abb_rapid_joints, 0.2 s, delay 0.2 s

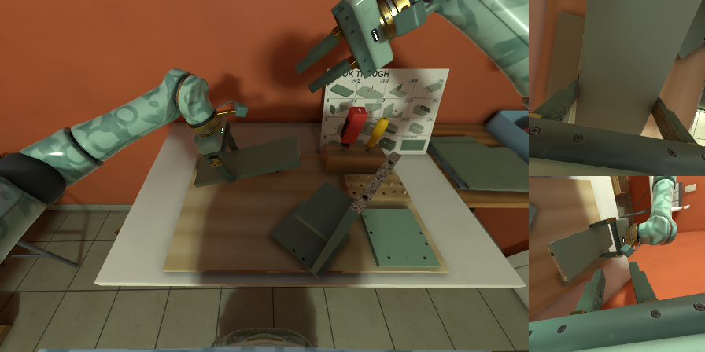R joints 95 39 -63 89 -88 91 25, 520 -80 395, -1 77 -64, 0 64 77, 35. L joints 77 29 -68 89 -130 103 113, 525 88 161, 0 -32 -95, -100 0 0, 100. Torso joints 324. Base. Head 0 50. Camera 149 0 555, 64 0 -77, 0 -100 0
T_ROB_R: MoveAbsJ [95.2,38.7,-62.9,88.6,-87.9,90.7,25.4], vmax, fine, tool0;
T_ROB_R: g_MoveTo 35.0;
T_ROB_L: MoveAbsJ [76.8,29.3,-67.8,89.4,-130.2,103.4,113.1], vmax, fine, tool0;
T_ROB_L: g_MoveTo 99.8;
Set_torso [324.0];
Set_base [0.0,0.0,0.0];
Set_head [0.1,50.0];

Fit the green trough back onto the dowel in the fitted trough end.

T_ROB_R: MoveAbsJ [95.2,38.7,-63.0,88.6,-87.9,90.6,25.5], vmax, fine, tool0;
T_ROB_L: MoveAbsJ [75.6,32.7,-54.7,94.1,-118.9,101.6,113.6], vmax, fine, tool0;
T_ROB_L: g_MoveTo 89.6;
Set_base [0.1,0.0,0.0];
